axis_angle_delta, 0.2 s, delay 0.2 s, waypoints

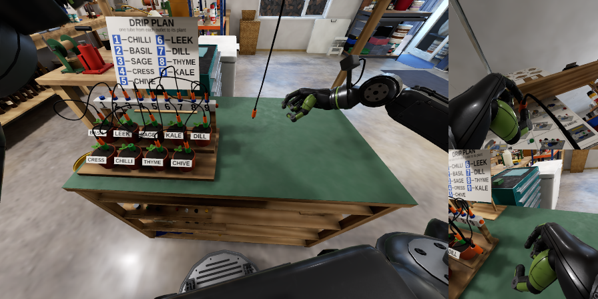R 472 -301 204, 11 70 -71, 99 -16 0, 20, tips 17 22 106, 17 71 107, 6 43 74, -10 40 66, -21 40 59. L 557 -211 671, 70 -71 -1, 0 1 -100, 2, tips 18 -34 106, 19 -56 108, 7 -45 63, -10 -43 56, -21 -41 51. Base. Camera 99 -20 494, 65 -14 -74, -21 -98 0

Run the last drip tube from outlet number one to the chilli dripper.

right position: 0.0 -0.1 0.1; rotation: -0.92 -0.25 -0.29 0.4; gripper: 2.0; thumb: -0.1 0.0 0.0; index: 0.0 0.1 -0.1; middle: 0.0 0.0 0.0; ring: 0.0 0.0 -0.1; little: 0.0 0.0 -0.2
left position: 0.0 0.0 0.0; rotation: -0.38 0.86 0.33 0.7; gripper: 0.0; thumb: 0.1 -0.7 -0.3; index: 0.1 0.9 -0.5; middle: 0.0 0.0 0.1; ring: 0.0 0.0 0.0; little: 0.0 0.0 0.0
base: 0.0 0.0 0.0
